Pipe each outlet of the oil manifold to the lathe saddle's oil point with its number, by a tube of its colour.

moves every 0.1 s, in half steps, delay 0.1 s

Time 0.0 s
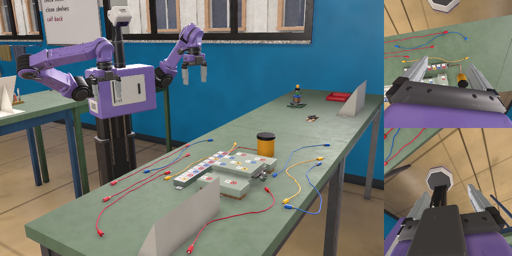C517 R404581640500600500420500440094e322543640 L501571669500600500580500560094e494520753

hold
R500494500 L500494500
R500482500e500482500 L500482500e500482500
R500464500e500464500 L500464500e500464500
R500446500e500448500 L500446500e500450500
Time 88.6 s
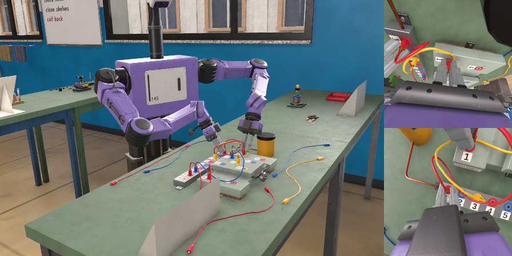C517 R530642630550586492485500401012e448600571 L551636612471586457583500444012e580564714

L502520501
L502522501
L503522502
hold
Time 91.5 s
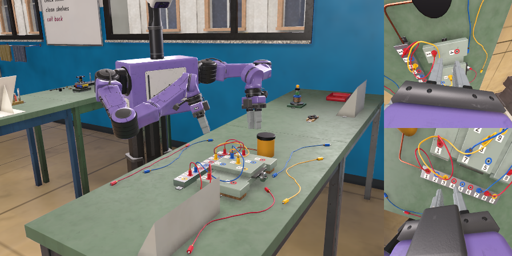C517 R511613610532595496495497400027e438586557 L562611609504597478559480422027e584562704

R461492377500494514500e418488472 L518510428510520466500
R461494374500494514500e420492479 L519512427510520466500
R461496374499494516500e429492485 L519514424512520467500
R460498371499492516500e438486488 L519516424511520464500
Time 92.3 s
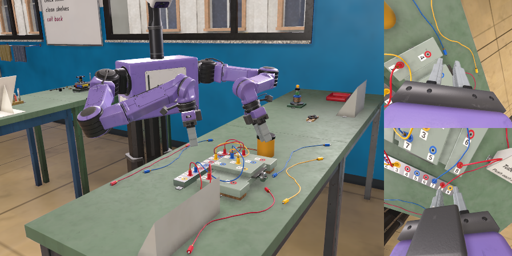C517 R498611563513599498504497400027e413582549 L570616582540591487526475407027e585567667

R463500371497494515500e483486496 L517522423510520466500
R464500372497494515521e491486496 L519522424510520466521
R463498373499494516500e499488497 L518524426512522467500
R462498375499494516500e506478494 L518524426512522467500
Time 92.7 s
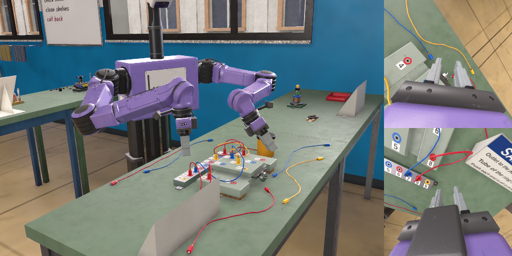C517 R491611540504600498509498400045e409579548 L573620567556582487509478403047e579569652

R463500378498494513500e510472492 L518524426510522466500
R464500379498494513500e519474493 L517524427510522466500
R466500384497494515500 L517522430510522466500
R470500389497492515500e539472495 L517522434510522466500
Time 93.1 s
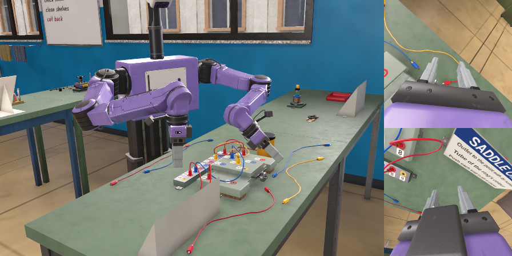C517 R484611515494600498513499401048e412574547 L576624552572568485491487401048e569573637

R472498396497492515500 L516522439509522468500
R476496405497494515500 L513520444511520469500e455516463
R478498421497496512500 L513516451509518472500
R484500437496496509500 L509514461507514478500
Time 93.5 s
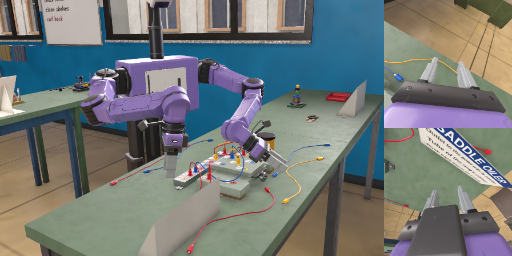C517 R479611498486599498517500402048e418571547 L579627543581555480479496402048e562574631

R490500460 L508508477
R497498483498498503500 L504504491501504496500
R501498498
hold
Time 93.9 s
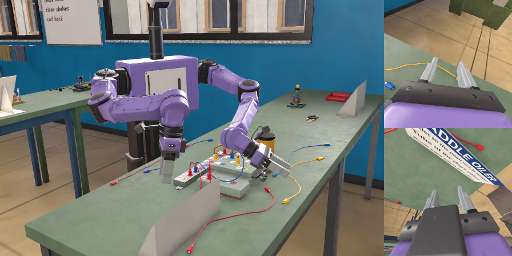C517 R477611492483598497519500402048e424569548 L580629539584550477474501403048e557576628

hold
hold
hold
L497500501
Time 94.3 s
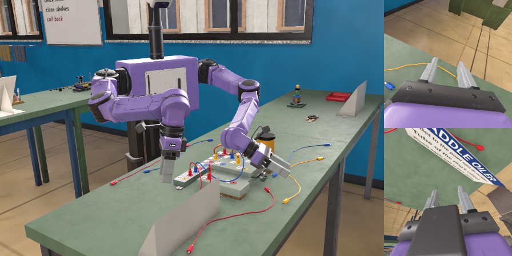C517 R478611492482598497519500402048e424569548 L580629539584550477474500404048e558576628

L496498502
hold
hold
hold
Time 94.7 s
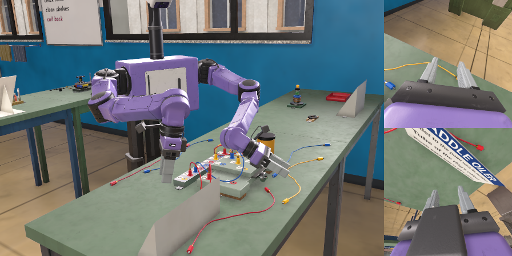C517 R478611492482598496519500402048e424569548 L579629539584550477473500404048e558576628

B500500501
B501500507
B503500520
B504500536
R507500500 L506502502 B506500550
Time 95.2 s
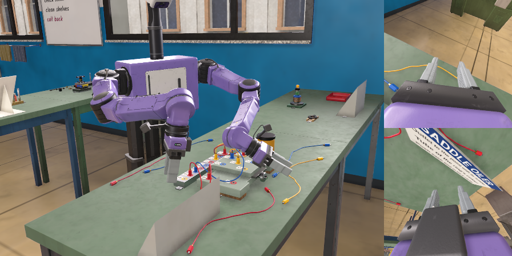C517 R484611492483598496523500403048e427569547 L584628543585549480477500403048e559576630

R508500503 L507502504 B507500560
B509501569
R503500502 L502500504 B509501574
B510501577
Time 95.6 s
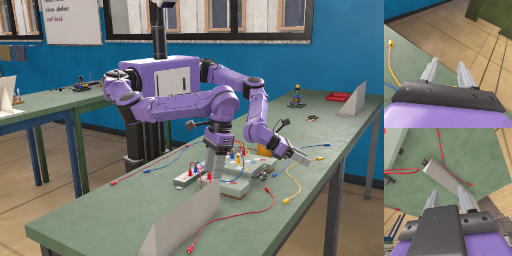C517 R517611498484598493540500408048e449569542 L606629566587550496495500400048e565576646

B509501575
B509501572
B508501566
R497498501 B507500557
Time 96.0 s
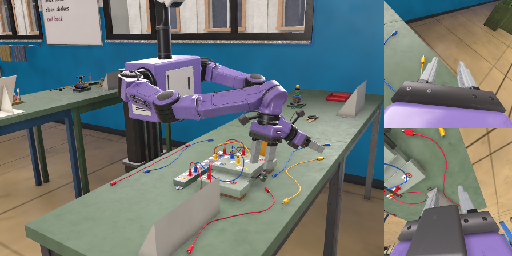C517 R555611513485598489559500419048e479569541 L627629599586550514516500401048e570576668

B506500545
L497498498 B504500531
R495500497 L496498495 B502500516
R493500496 L497498493
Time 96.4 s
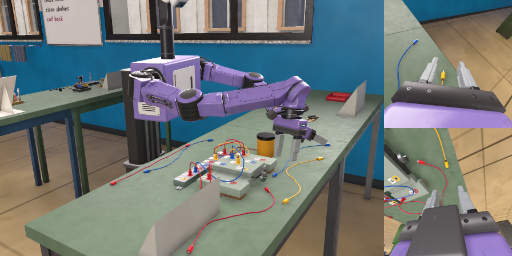C517 R574611525487598487568500427048e499568544 L635629619583550525528500404048e570576683

L496498495
hold
hold
hold
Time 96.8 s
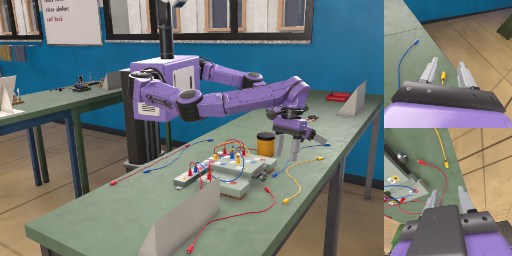C517 R573611524487598488568500427048e498569544 L635628618583550525528500404048e570576682

R503534502 L501512503
R503572502 L501522503
R503608502e500548512 L501534503
R506618502e501552517 L503538502
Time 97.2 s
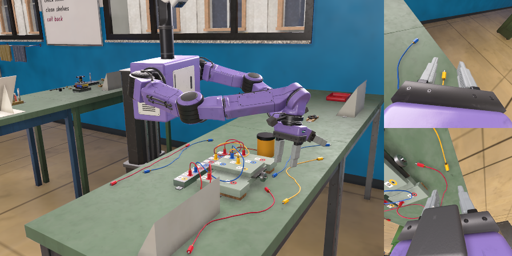C517 R573621525487598488568500426048e498573544 L635632618583550525528500404048e569577681

R505616503501498498500e503548517 L502540504499500502500
R505602503e507538519 L504534505
R503564502 L502520504
R501530503
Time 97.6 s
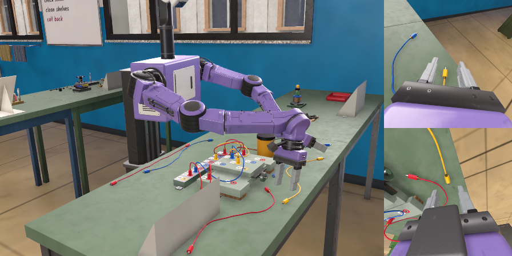C517 R574639525487598488568500427048e499579547 L636638619583550525528500404048e568579681

R500504500
hold
hold
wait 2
R502518501500496500478 L497518501500498500478
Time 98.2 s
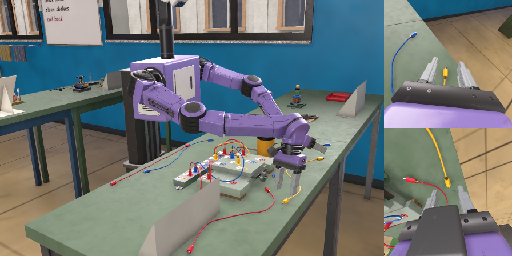C517 R574641525488599488568500427048e499580548 L635638619583550524528500404048e568579680

R504534501500492500500 L494534498500496500500
R504544501499492502500 L494544498
R504540501 L499538497
R502530501 L500532500
